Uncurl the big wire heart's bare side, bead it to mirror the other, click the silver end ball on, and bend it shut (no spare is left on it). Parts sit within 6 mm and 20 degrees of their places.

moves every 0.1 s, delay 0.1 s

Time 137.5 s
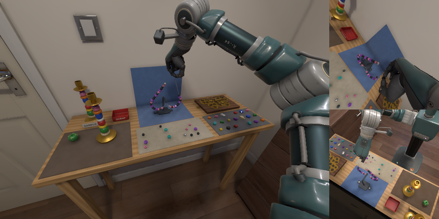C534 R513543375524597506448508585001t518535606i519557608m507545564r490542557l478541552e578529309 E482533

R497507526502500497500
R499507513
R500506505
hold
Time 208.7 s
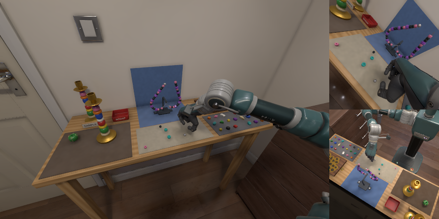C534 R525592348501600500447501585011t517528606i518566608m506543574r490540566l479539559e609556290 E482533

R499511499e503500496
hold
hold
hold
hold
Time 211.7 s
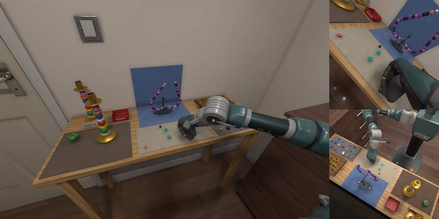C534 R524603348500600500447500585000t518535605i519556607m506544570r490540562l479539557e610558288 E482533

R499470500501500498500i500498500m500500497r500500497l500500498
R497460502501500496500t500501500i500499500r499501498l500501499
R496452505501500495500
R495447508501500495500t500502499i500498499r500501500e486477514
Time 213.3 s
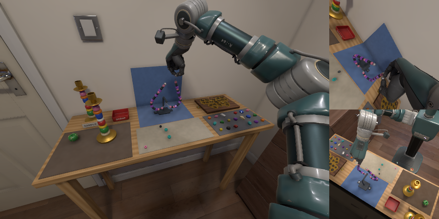C534 R513543379525597506448508585000t518535606i519556608m506544568r490542560l479540554e576528310 E482533

R498508514t500504498i500496498m500501498r500500498
R500507505m500501498r500501498
Rt500503499i500497499
Rm500500501r500500501
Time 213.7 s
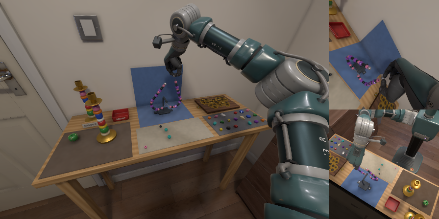C534 R512546385526596507448508585000t517534606i519555608m506544566r490542558l478540553e571529313 E482533

Rl501500501
hold
Rm500500501
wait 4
R500501499
R501502500
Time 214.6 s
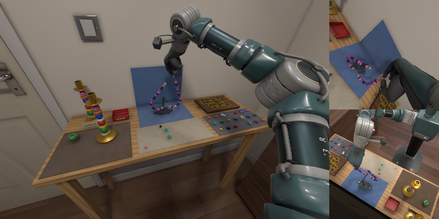C534 R512547385526596507448508585000t517534607i519555608m507544567r490542560l479540554e571529313 E482533

R501503500
R501503499
R500503498
R500502499
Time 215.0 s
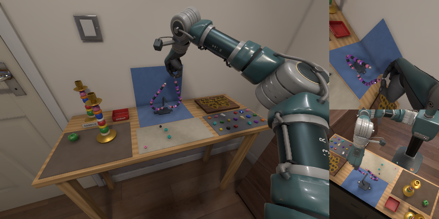C534 R513548386526596507448508585000t517534607i519555608m507544567r490542560l479540554e572530313 E482533

R500502499
R501502499
hold
R500500499
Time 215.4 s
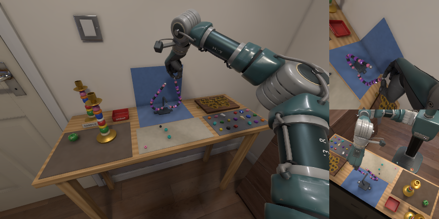C534 R513549386526596507448508585000t517534607i519555608m507544567r490542560l479540554e573530313 E482533

hold
hold
Rt500501500i500499499
Rt500500499i500499500
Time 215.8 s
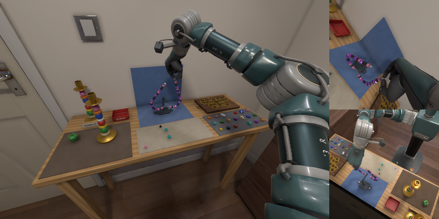C534 R513549386526596507448508585000t517534607i519555608m507544567r490542560l479540554e573531313 E482533

Rt500499500i500501500
Rt500498500i500502500
Rt500497501i500503500
Rt500496500i499506500m500500501r500500501l500500501
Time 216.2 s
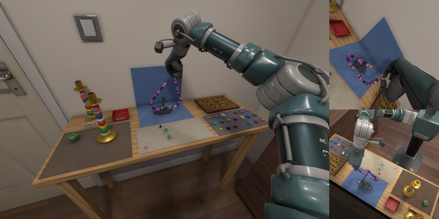C534 R513549386526596507448508585002t517533606i519556608m507544567r490542560l479540554e573531313 E482533

Ri499507500m500499503r500499503l500500502
Rt500499500m500499505r500499505
Rm500500505r500498503l500500502
Rr500500502
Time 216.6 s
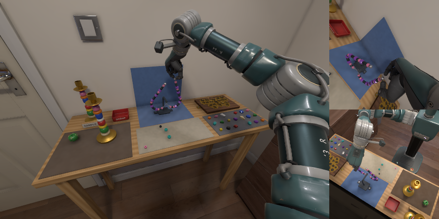C534 R513549386526596507448508585009t517530607i518563608m507543570r490541563l479540556e573531313 E482533

R498498497m500500502r500500502l500500502
R496494496
R495493495
Rl500499501
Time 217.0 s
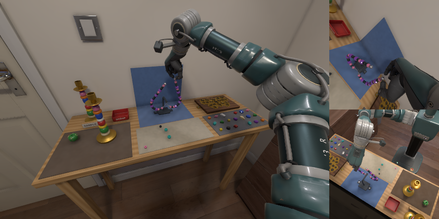C534 R513549385526596507448508585009t517530607i518564608m507543574r490540566l478540558e572530313 E482533

hold
hold
Rt500505500i500494500l501500501
hold
Ri501494500
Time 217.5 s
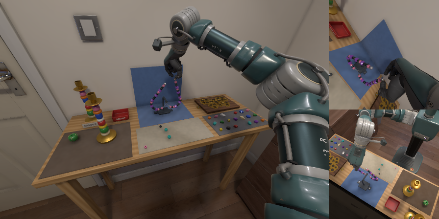C534 R512548385526596507448508585007t517531607i518563608m507543574r490540566l478539559e572530313 E482533

Ri501494499
Ri501494499
Rt500502500i500495500
Rt500503499i500496500
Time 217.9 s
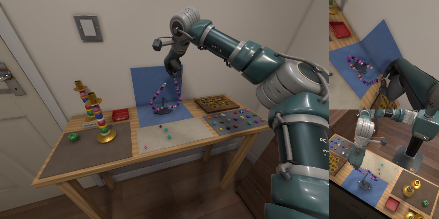C534 R512548385526596507448508585000t517535607i519555608m507543574r490540566l479539560e572530313 E482533

Rt500504500
R500500499
R500503499t500504500
R501505499t500502499
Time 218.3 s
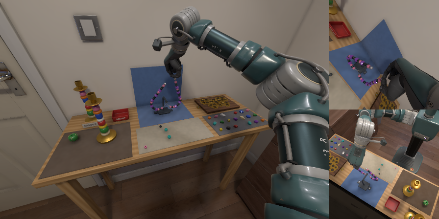C534 R512548385526596507448508585000t517538607i519552608m507543574r490540566l479539560e572530313 E482533

R501506499t501504497i501495497r500500499l500500499
R502508500m500500498r500500498l500500498
R503510500
R503510500m500500498r500500498l500500498
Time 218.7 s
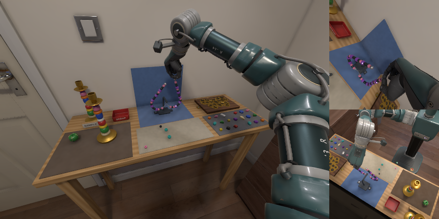C534 R513549385526596508448507585000t517539606i519551607m507543574r490540566l479540559e573531313 E482533

hold
R502507500
R501503500499500499500
R500499499
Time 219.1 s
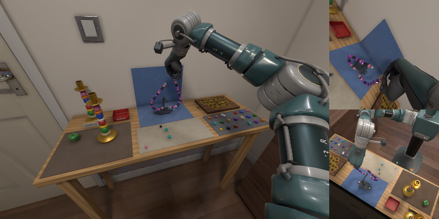C534 R513549385526596508448507585000t517539605i520551606m507543572r490540563l479540557e573531314 E482533

R499497498
R499496498
R499496498m500500499
Rr500501499
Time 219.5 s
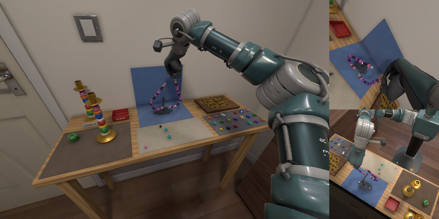C534 R513548385526596507448508585000t517539606i519550607m507543571r490540563l479540557e572530313 E482533

Rt501505498i501496498m500500499l500500499
Ri501495498m500500499
Rt501506497i501495497r500500499
Rt501507497i501494497m500501499
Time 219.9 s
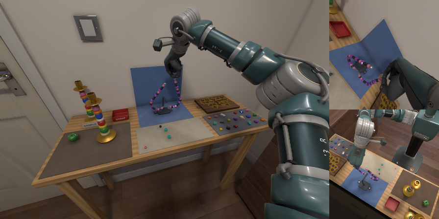C534 R512548385526596507448508585000t517540606i520550607m507543570r490541562l479540556e572530313 E482533

R498500498t501508496i501494496m500501499r500500499l500500499
Rt501503499i500498499m500500497r499500497l501501498
Rt501501499i499500499m500500497l501501498
Rr500501498l500501499
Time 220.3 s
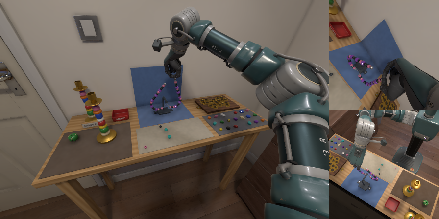C534 R512548384526596507448508585000t517540606i521550607m507544569r490541561l479540555e572530313 E482533

R500499499t500501499m499500500r500501500
R500499499500500501500m500500501
R501498499499503505500t500499500i500502500m500500503r500500502l500500501
R501498500498506509500t500495501i499507501m500500505r500500503l500500502
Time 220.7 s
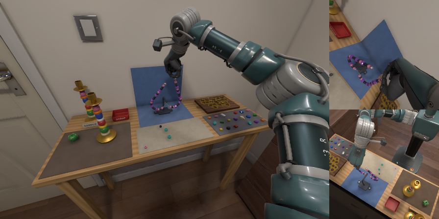C534 R512548385525597507448508585000t517539606i520551607m506544567r490542560l478541554e572530313 E482533

R502498500498508512500t500492502i498511501m500500506r500501504l501498504
R502499500498508513500t500493501m500500505
R502501499498508513500t500496500r500500502l501499503
R501504499498508511500t500500499i499501500l500500502
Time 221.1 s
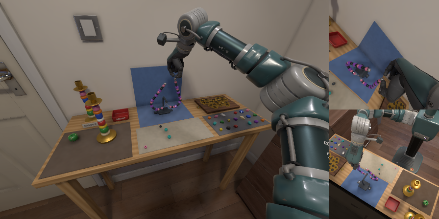C534 R513548385509600501457502590006t517532607i518562608m506544574r490542564l479539558e575532312 E482533

R500506499499505507500r500499501
R499507498
R499505498r500499501
hold
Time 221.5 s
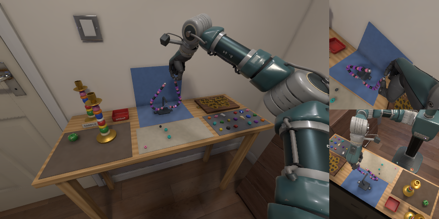C534 R512550385500600500462500593006t517532606i518562608m507544574r490541565l479539560e578535312 E482533

Rr500499501
hold
Rt500502500i500497500
Rt500504500i500495500
Rt500504500
Ri501495500
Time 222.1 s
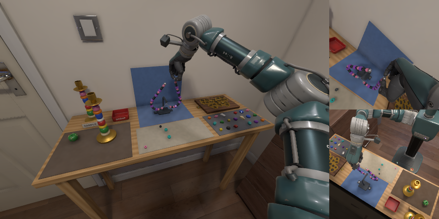C534 R513551385500600500462500593004t517533606i518561608m507544574r490540566l479539560e579535312 E482533

Rt500498499i500499499
Rt501500499i501497498m500500498r500500499l500500499
Rt501502498i501497497m500500497r500500497l501500497
R499498498i501496498m500500497
R499497498m500500497r500500497
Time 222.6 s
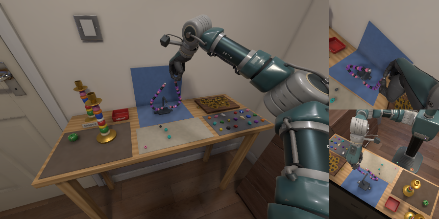C534 R513551385500600500462500593000t518535606i519557607m507544572r490540564l479539558e579535312 E482533

Rt500502499m500500497r500500497l500500498
Rm500500497l500500498
Rt500503499i500496498m500500497r500500497l500500498
Rm500500497l500501498
